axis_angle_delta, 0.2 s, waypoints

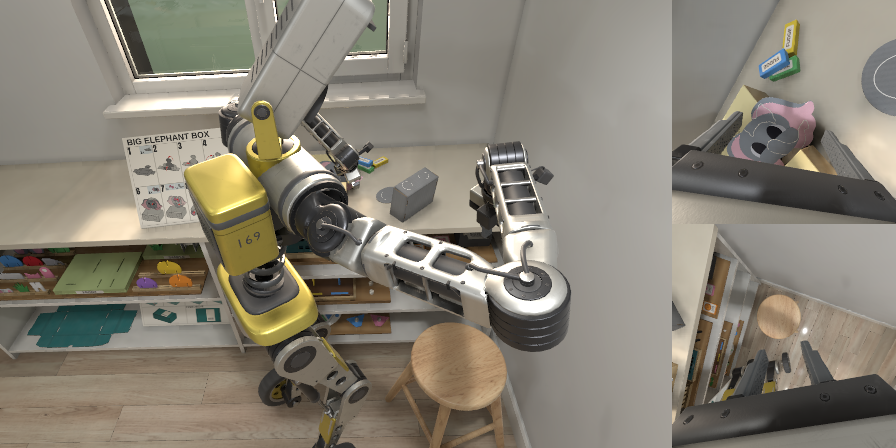R 372 -290 318, 21 0 -98, 0 -100 0, 46. L 437 379 77, 38 57 -73, -4 -78 -63, 110. Base. Camera -195 -650 923, 36 65 -67, 85 -52 -5

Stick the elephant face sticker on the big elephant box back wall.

right position: 0.0 0.0 0.0
left position: 0.7 1.3 -1.5; rotation: -0.21 0.91 -0.36 0.1
base: 0.0 0.0 0.0
